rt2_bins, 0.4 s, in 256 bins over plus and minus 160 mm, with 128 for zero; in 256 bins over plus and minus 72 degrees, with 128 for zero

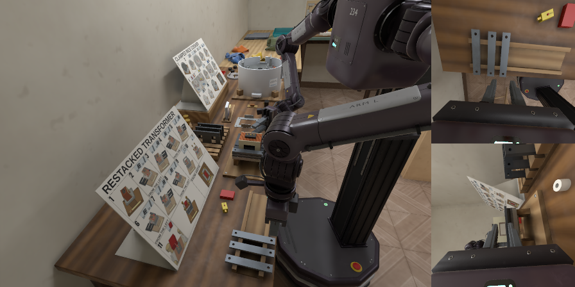R 379 -66 106, 71 70 -2, -1 -3 -100, 22. L 391 384 91, 0 0 -100, -28 -96 0, 28. Base. Camera 514 775 629, 3 -82 -57, -100 0 -6

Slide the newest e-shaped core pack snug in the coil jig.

0 135 142 134 128 128 128 205 128 128 128 128 128 128 189 128 128 128
